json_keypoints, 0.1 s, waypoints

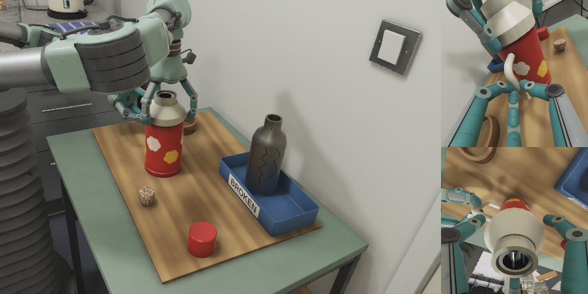R 490 -278 179, 0 0 -100, -16 -99 0, 108, tips 0 -62 146, 54 31 147, -53 31 147. L 498 -178 107, 30 -91 -27, -95 -31 0, 5, tips 0 18 145, 7 -5 144, -4 -5 143. Base. Camera 83 -1006 622, 53 65 -54, 81 -57 11
{"right": {"points": [490.5, -278.4, 299.1, 500.4, -215.2, 179.1, 479.4, -341.5, 179.1], "thumb": [0.0, -62.4, 146.3], "index": [53.7, 31.2, 146.6], "middle": [-53.1, 31.2, 146.5]}, "left": {"points": [462.7, -68.6, 139.8, 486.5, -182.3, 107.0, 510.5, -174.4, 106.9], "thumb": [0.0, 17.5, 145.4], "index": [7.1, -4.6, 144.2], "middle": [-3.8, -4.6, 142.9]}, "base": [0.0, 0.0, 0.000]}

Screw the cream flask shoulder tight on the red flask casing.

{"right": {"points": [490.2, -278.5, 298.8, 454.5, -225.9, 178.8, 525.2, -331.3, 178.7], "thumb": [0.0, -58.5, 146.3], "index": [51.8, 30.2, 146.6], "middle": [-51.3, 29.8, 146.5]}, "left": {"points": [462.8, -67.9, 140.2, 484.4, -182.2, 107.4, 512.6, -173.1, 107.5], "thumb": [-2.0, -6.1, 131.5], "index": [-0.2, 16.1, 134.1], "middle": [14.6, 7.9, 127.0]}, "base": [-0.1, 0.0, 0.000]}
